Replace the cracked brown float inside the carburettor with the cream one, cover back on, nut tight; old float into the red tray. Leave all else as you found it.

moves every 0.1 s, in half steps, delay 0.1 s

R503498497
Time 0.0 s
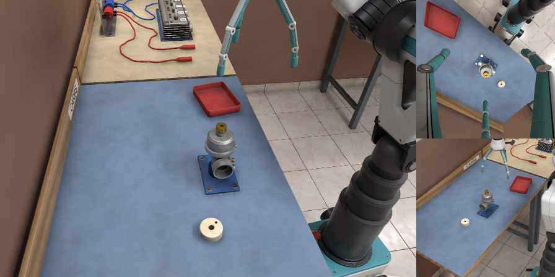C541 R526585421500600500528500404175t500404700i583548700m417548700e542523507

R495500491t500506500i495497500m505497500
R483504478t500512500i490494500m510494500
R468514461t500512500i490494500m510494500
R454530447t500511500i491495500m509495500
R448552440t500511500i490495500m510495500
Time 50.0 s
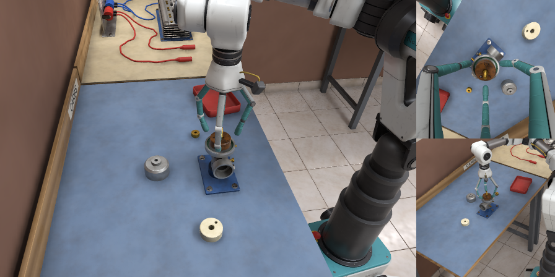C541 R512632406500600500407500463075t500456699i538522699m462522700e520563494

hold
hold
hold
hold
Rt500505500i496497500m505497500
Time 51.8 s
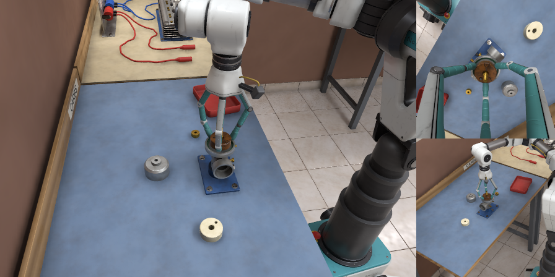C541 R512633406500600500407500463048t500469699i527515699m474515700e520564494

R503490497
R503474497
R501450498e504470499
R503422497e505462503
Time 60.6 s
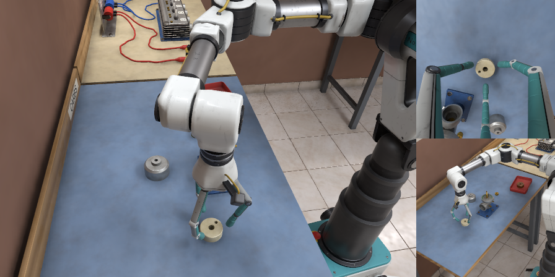C541 R507654360500600500400500504064t500462699i533519699m467519699e517573448

hold
hold
R504500499
R503504497
R503510497
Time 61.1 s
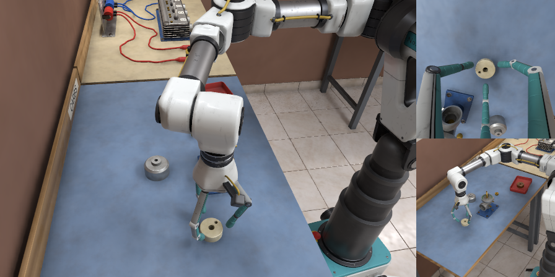C541 R507655360500600500400500504064t500462699i533519699m467519699e517573448

R501512498
R502514499
R502514499
R504514499
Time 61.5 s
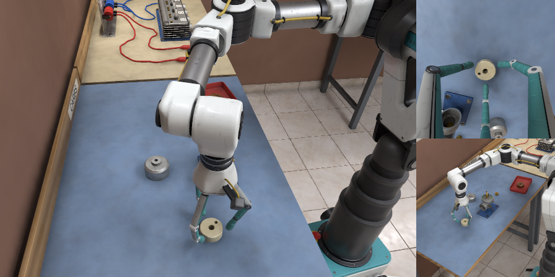C541 R507657360500600500400500504064t500462699i533519699m467519699e517574448

R501514498
R501514498
hold
hold
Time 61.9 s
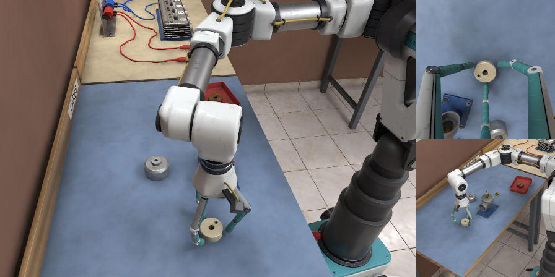C541 R507659360500600500400500504064t500462699i533519699m467519699e517576448

R504500499
hold
hold
hold
R502498499t500502500i498499500m502499500
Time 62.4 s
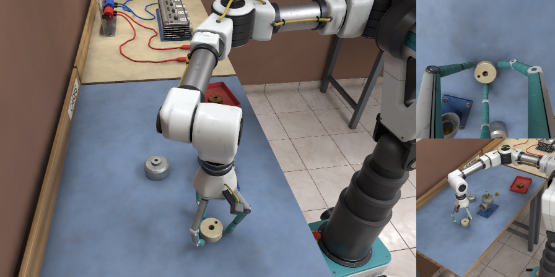C541 R508660360500600500400500504064t500462699i533519699m467519699e517576448

Rt500504500i496498500m504498500
hold
Rt500504500i496498500m504497500
Rt500504500i496498500m504497500
Rt500504500i496498500m504497500
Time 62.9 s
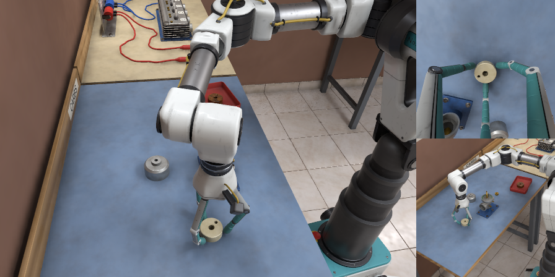C541 R508660360500600500400500504052t500468699i528516699m472516699e517576448

Rt500504500i496498500m504498500
Rt500500501i499500500m501500500
Rt500504499i494497498m507496498
Rt500508498i489494497m511493497
R502496499i490494498
R502480499
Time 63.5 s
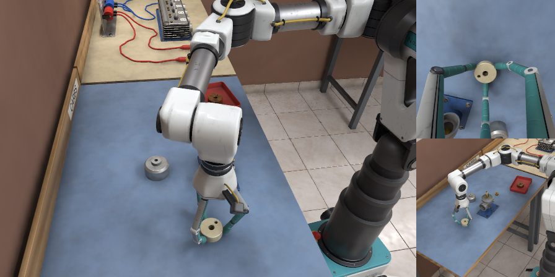C541 R508660360500600500400500504048t500470699i526515699m474515699e517576448

R502460499500498500500
R503430503500490500500
R505406509500480500500
R506382521500468500500
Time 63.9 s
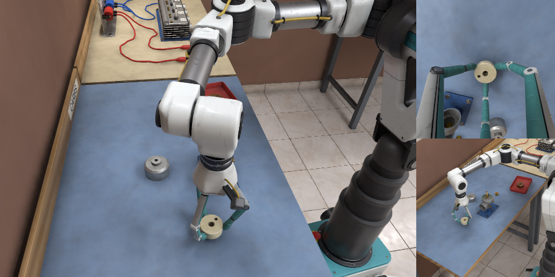C541 R507655360500600500400500503048t500470699i526515699m474515699e517574448

R507368533500458500500
R508362552502452499500
R511366568502448499500
R512376586502446499500
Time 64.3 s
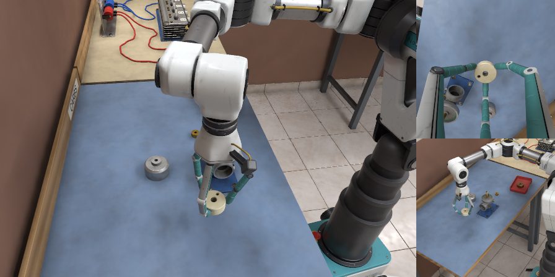C541 R508634366500600500402500481048t500470699i526515699m474515699e517562456

R512388601502446499500
R514404615502446499500e508456610
R514422625502446499500
R516444631502448499500
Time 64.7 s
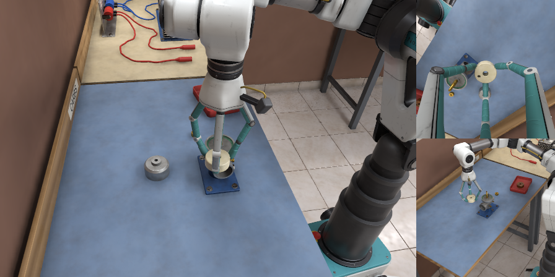C541 R509617381500600500412499453048t500470699i526515699m474515699e517554472

R517466626502450499500
R514492610501458498500
R512514588501468498500
R510532557502480499500
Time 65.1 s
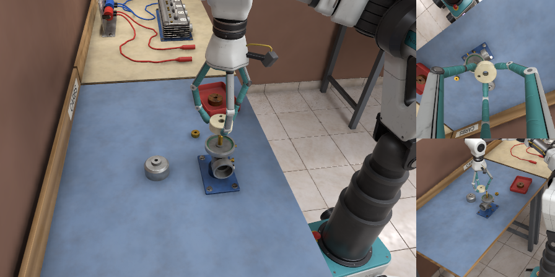C541 R511612400500600500426499432048t500470699i526515699m474515699e520555489

R506538529
R505530509
hold
hold
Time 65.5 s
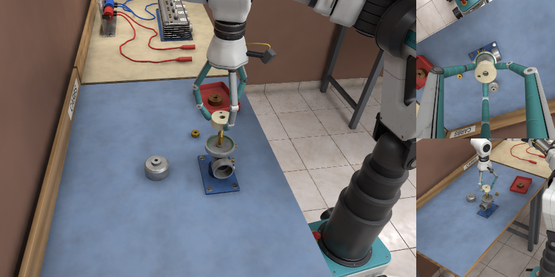C541 R512618406500600500431500428048t500470699i526515699m474515699e521558493

hold
hold
R502500499
R502502499
R502508499500502500500
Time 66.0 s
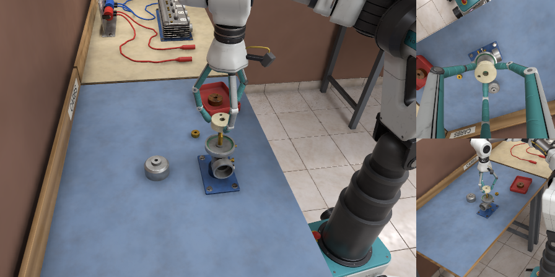C541 R512618406500600500431500428048t500470699i526515699m474515699e520558493

R502510499
R502512499
R502512499
R504514499
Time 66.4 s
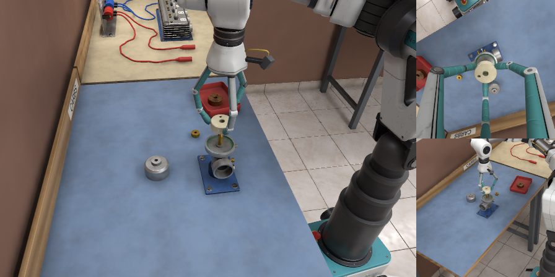C541 R512620406500600500430500428048t500470699i526515699m474515699e520559493

R504514499
R504514499
R502514499
R502514499
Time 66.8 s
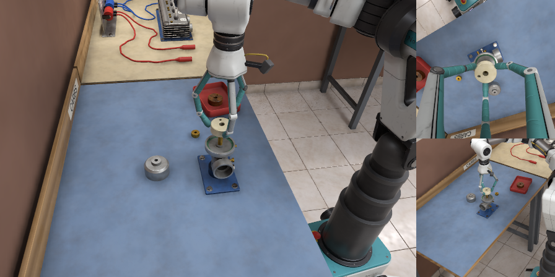C541 R512623406500600500430500428048t500470699i526515699m474515699e520561493

R502514499
R503514497
R503512497i491493498
R503512497
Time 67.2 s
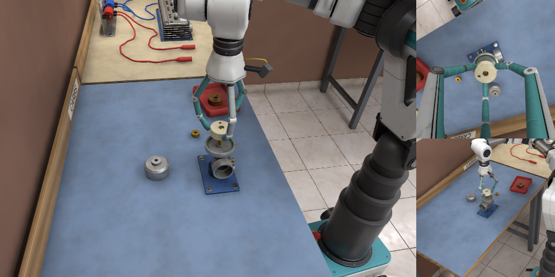C541 R512625406500600500430500428048t500470699i526515699m474515699e520562493

R504514499
R502514499
R502514499
R502514499
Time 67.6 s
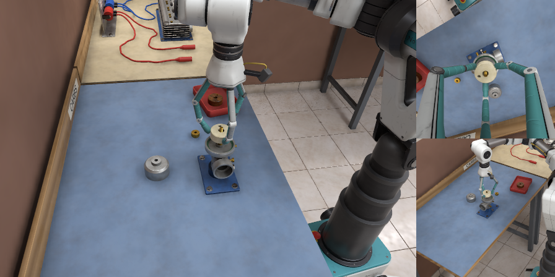C541 R512628406500600500430500428048t500470699i526515699m474515699e520563494

R504514499
R504514499
R504514499
R502514499i490495497m509494498
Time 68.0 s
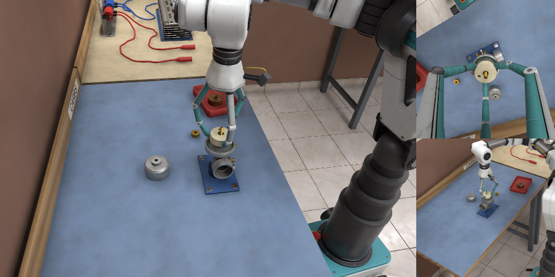C541 R512630406500600500430500428048t500470699i527515699m474515699e520564494

R502514499
R502512499
R502508499
hold
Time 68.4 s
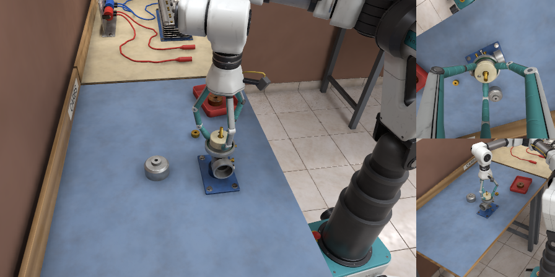C541 R512633406500600500430500428048t500470699i526515699m474515699e520565494

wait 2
Rt500503499i495497499m505497499
Rt500499500i500500501m500500501
Ri501500500m499500500
R502496499t500499500i501501500m499501500
R503482497t500498500i501501499m498501499e502490506
R503462497t500497500i502501500m497501500e502478501
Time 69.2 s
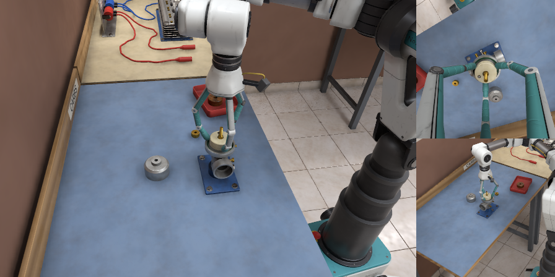C541 R512633406500600500430500428051t500468699i528516699m473516700e520566494

R503438497t500492500i507504500m492504500
R501420498t500488500i511506500m489506500
R489418497500502500500i509505500
R468424499500504500500m495503500
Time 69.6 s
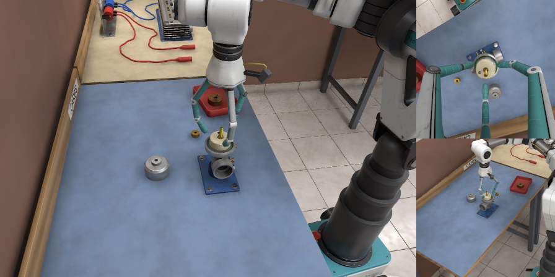C541 R512624406500600500430500428072t500457699i537521699m463521699e520560493

R435440498500512500500
R404460498500518500500
R381488498500526500500
R370514497500528500500
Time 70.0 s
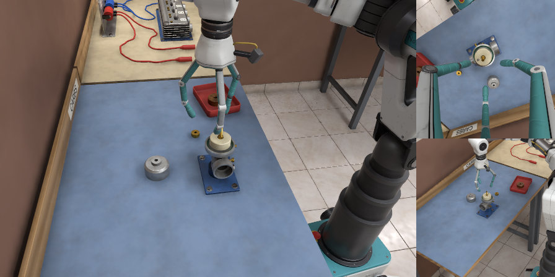C541 R504616406500600500427500432078t500455699i539523699m460523699e520557492

R370542497500530500500
R379566499501532502500
R398590498501532502500e489536470
R416608499501532504500
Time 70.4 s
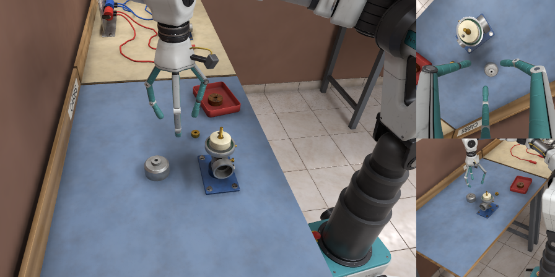C541 R482622405501600500416501446078t500455699i539523699m460523700e518561485

R442616500501528502500
R463616500499524502500
R481600499499516502500
R494580500
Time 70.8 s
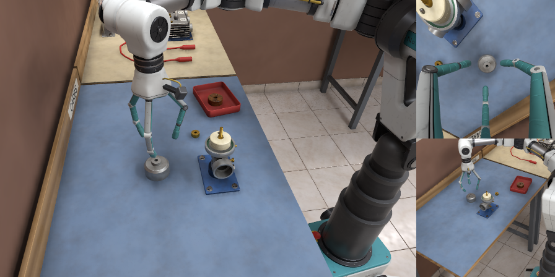C541 R472640405501600500409501459078t500455699i539523699m460523700e517569482

R499550498
hold
hold
hold
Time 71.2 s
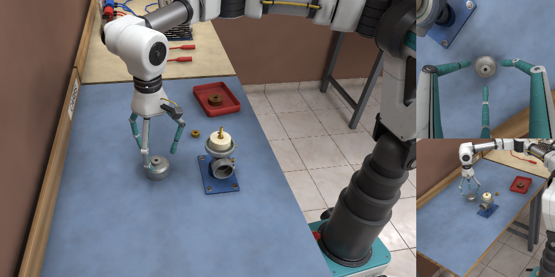C541 R471648405500600500408500461078t500455699i539523699m460523700e517572482

hold
hold
R502500499
R502504499
R504510499
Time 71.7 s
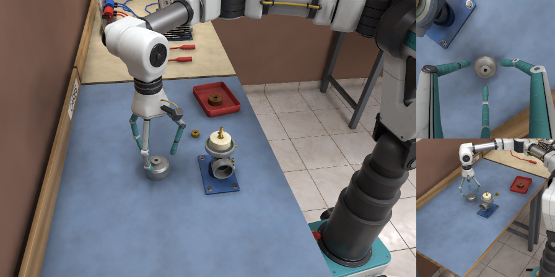C541 R471649405500600500408500461078t500455699i539523699m460523700e517572482

R504512499
R504514499
R502512499
R502514499
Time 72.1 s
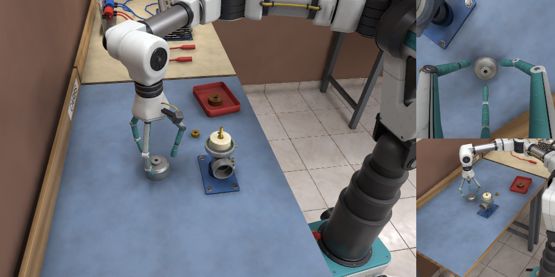C541 R471651405500600500408500461078t500455699i539523699m460523700e517573482

R502514499
R504514499
R504514499
R504514499
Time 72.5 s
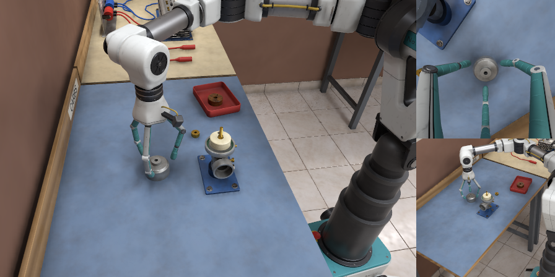C541 R471654405500600500408500461078t500455699i539523699m460523700e517575482

R502514499
R502514499
R501512498
R503512497
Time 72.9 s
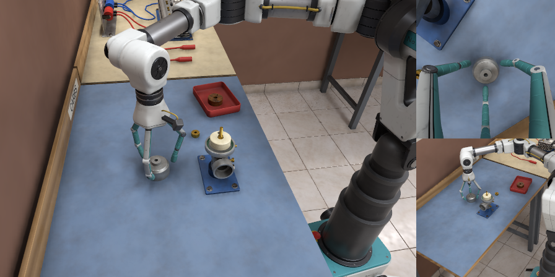C541 R471656405500600500408500461078t500455699i539523699m460523700e517576482

R503512497
R504512499
hold
R502504499
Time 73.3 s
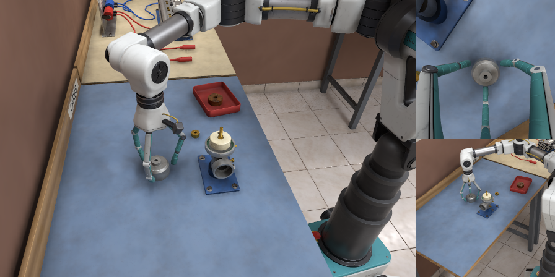C541 R471658405500600500408500461078t500455699i539523699m460523700e517577482

hold
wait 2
Rm501500500
Rt500505500i496498500m504498500
hold
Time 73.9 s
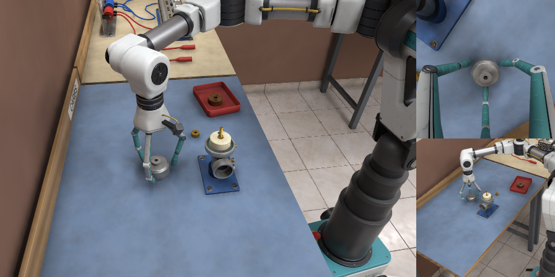C541 R471659405500600500408500461076t500456699i539522699m461522700e517577482

Rt500505500i496498500m504498500
Rt500504500i496498500m504498500
Rt500504500i496498500m504498500
Rt500504500i496498500m504497500
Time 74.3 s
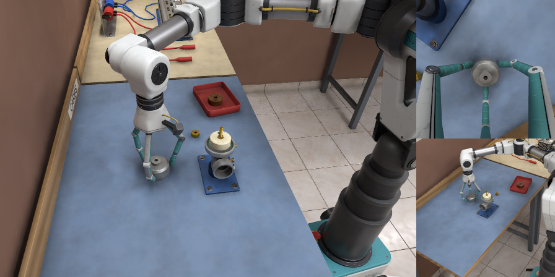C541 R471659405500600500408500461066t500462699i534520699m466520700e517577482

Rt500499500i501500500m504497500
Rt500502500i497498499m504498499
Rt500507499i491494498m509495498
Rt500512498i485491497m513493497
R504488499t500512498i485492497m513492497
R504470499
R506442498i486491497
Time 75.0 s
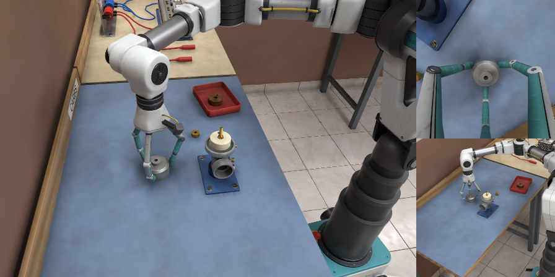C541 R471658405500600500408500461061t500464699i532519699m468518699e517577482

R508416498t500510498m514492497
R516390498501498502500
R527372499
R542364501502496499500
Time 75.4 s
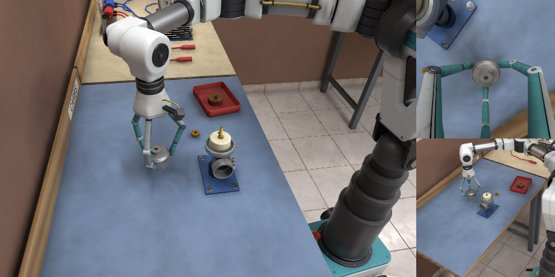C541 R472646405500600500408500461061t500464699i533519699m468518699e517572483

R556362501502496499500
R575370500
R589378500502496499500e514440527
R606394501500496500500
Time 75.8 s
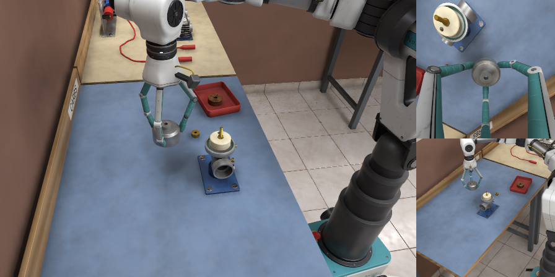C541 R483624405500600500409500459061t500464699i533519699m468518699e518561486

R619408502500496500500
R627432501
R627456500501496498500
R610486500
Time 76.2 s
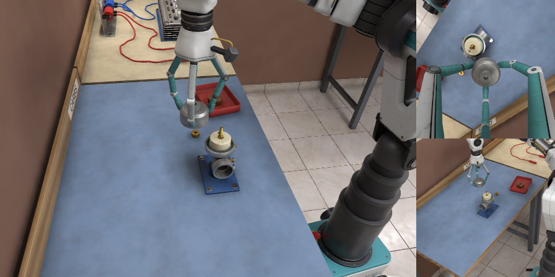C541 R501612406499600500410499457061t500464699i533519699m468518699e521555491

R589514500
R560540500
R535560500
R516566500
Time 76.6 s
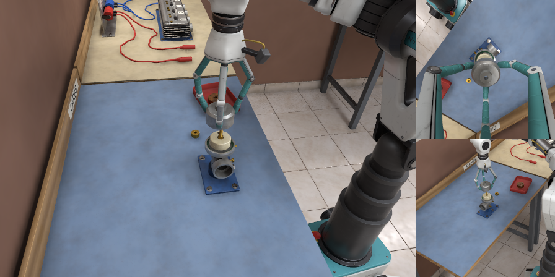C541 R512616406500600500410500456061t500464699i533519699m468518699e521557493

R506562500
R504544499
hold
R503510497
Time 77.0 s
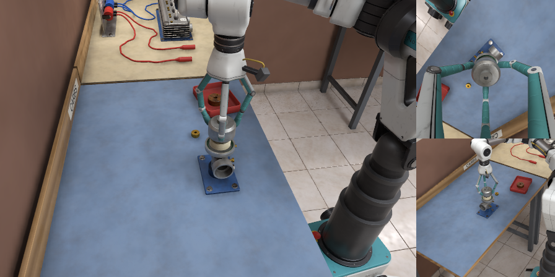C541 R512624406500600500410500456061t500464699i533519699m468518699e520561493

hold
hold
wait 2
R502500499
R500504500
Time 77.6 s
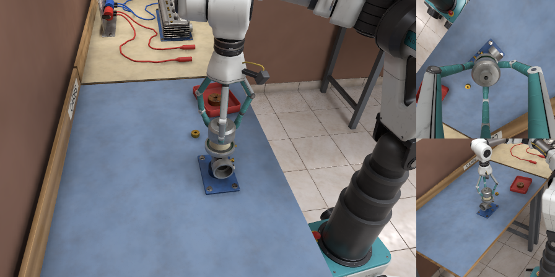C541 R512625406500600500410500456061t500464699i533519699m468518699e520561493

R501508502
R502510501
R502512499e502500506
R504512499e502500506
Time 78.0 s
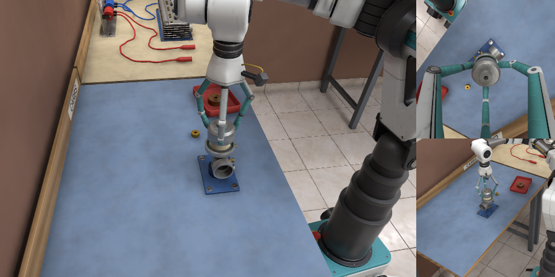C541 R512627406500600500410500456061t500464699i533519699m468518699e520562494

R502512499
R504512499
R502512499
R501514498
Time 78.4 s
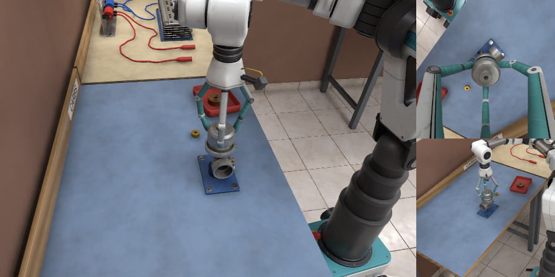C541 R512629406500600500410500456061t500464699i533519699m468518699e520562494

R501514498
R502512499
R504512499
R504512499
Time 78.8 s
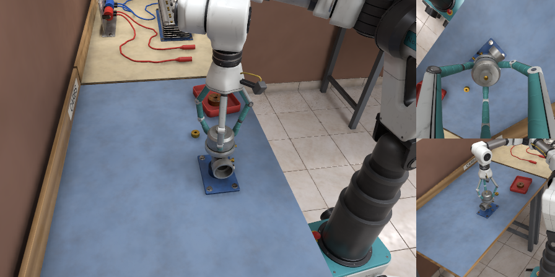C541 R512631406500600500410500456061t500464699i533519699m468518699e520563494

R504510499
hold
hold
hold
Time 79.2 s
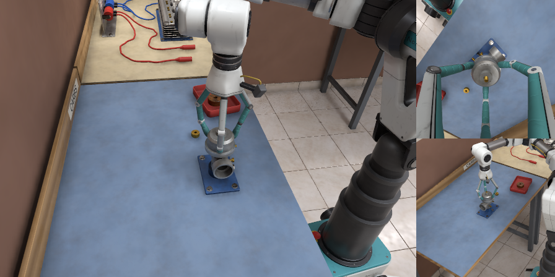C541 R512633406500600500410500456061t500464699i533519699m469518699e520564494

R502500499500498500500t500507499i490493498m510495498
Rt500502500i497498500m503499500
Rt500499500i501500500m499500500
R501496498t500499500i501501500m499501500
R501480498t500498500i501501500m498501500
R503460497t500498500i502501500m498501500
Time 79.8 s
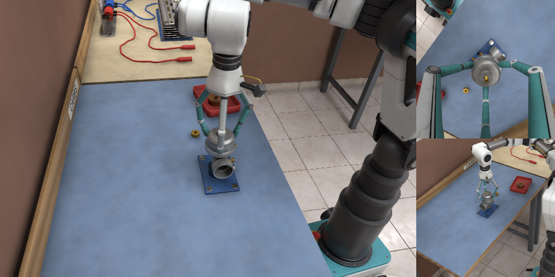C541 R512633406500600500411500455065t500462699i535520699m467520699e520564494

R504432499t500495500i504502500m495502500
R502416501i503501500m496502500
R495414518
R484424540
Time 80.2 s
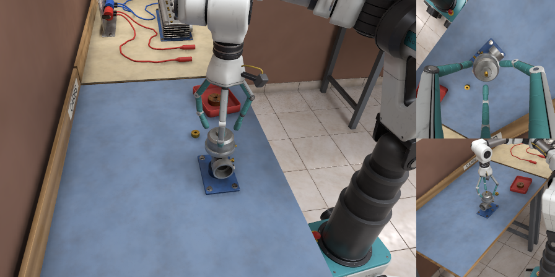C541 R512623406500600500411500455074t500457699i538522699m463522699e521559494

R469446575
R457470604
R449504622e544514604
R447534627
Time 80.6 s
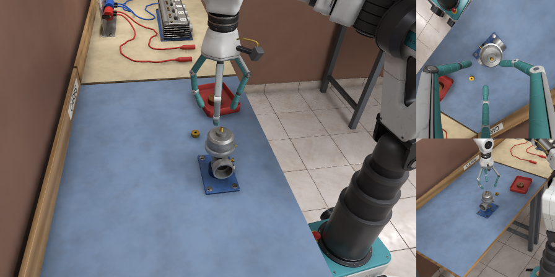C541 R507616418500600500411500455074t500457699i538522699m462522699e525559505

R450566618
R457592604501500502500
R464614585
R473628566
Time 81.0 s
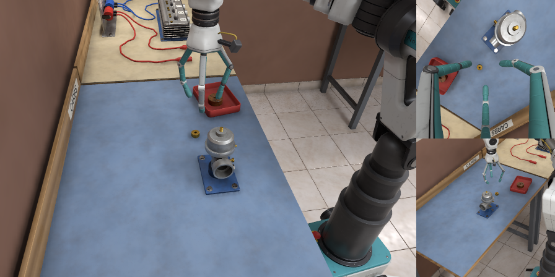C541 R499626436500600500411500455074t500457699i538522699m462522699e532565519

R483634544
R491630527e515546523
R496612514
R500588506
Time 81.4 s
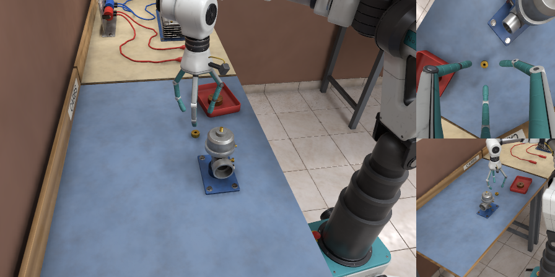C541 R496646443500600500411500455074t500457699i538522699m462522699e534572523

R502556501
hold
hold
hold
